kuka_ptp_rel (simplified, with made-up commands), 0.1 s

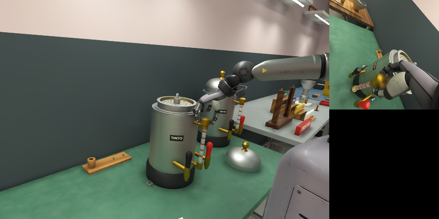R joints 158 53 28 112 127 42 172, 478 -158 290, 0 0 -100, 77 64 0, 34, tips 13 16 104, 20 63 105, 5 62 106, -8 34 53. Torso joints 696. Base. Camera -13 345 525, 80 -53 -29, -53 -84 7

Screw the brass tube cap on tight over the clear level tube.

PTP_REL {A1 -5.91, A2 1.34, A3 5.91, A4 -4.31, A5 5.22, A6 5.85, A7 -14.54}
GRIP(33.5)
